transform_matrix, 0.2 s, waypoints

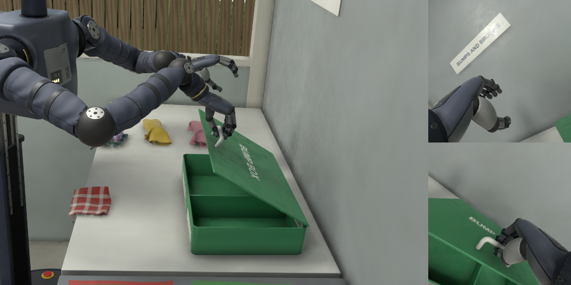R 608 51 262, 10 5 -99, 92 37 11, 0, tips 16 38 124, 22 52 125, 4 52 124, -12 56 121, -27 53 110. L 547 342 332, 69 28 -67, -62 -25 -74, 57, tips 15 -11 124, 21 -83 125, 4 -83 125, -12 -84 122, -28 -85 109. Base. Camera 917 -1326 832, -21 89 -39, 96 26 8
right matrix: -0.371 0.923 0.102 0.608 0.929 0.368 0.046 0.051 0.005 0.112 -0.994 0.262; gripper: 0.000; thumb: 0.016 0.038 0.124; index: 0.022 0.052 0.125; middle: 0.004 0.052 0.124; ring: -0.012 0.056 0.121; little: -0.027 0.053 0.110
left matrix: 0.371 -0.621 0.691 0.547 -0.929 -0.249 0.275 0.342 0.001 -0.744 -0.668 0.332; gripper: 0.057; thumb: 0.015 -0.011 0.124; index: 0.021 -0.083 0.125; middle: 0.004 -0.083 0.125; ring: -0.012 -0.084 0.122; little: -0.028 -0.085 0.109
base: 0.000 0.000 0.000

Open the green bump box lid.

right matrix: -0.363 0.928 0.090 0.620 0.932 0.360 0.041 0.056 0.006 0.099 -0.995 0.280; thumb: 0.018 0.061 0.113; index: 0.020 0.039 0.120; middle: 0.005 0.049 0.122; ring: -0.012 0.054 0.121; little: -0.025 0.048 0.108
left matrix: 0.373 -0.621 0.690 0.547 -0.928 -0.251 0.276 0.342 0.002 -0.743 -0.669 0.332; gripper: 0.056; middle: 0.004 -0.082 0.125; ring: -0.013 -0.083 0.122
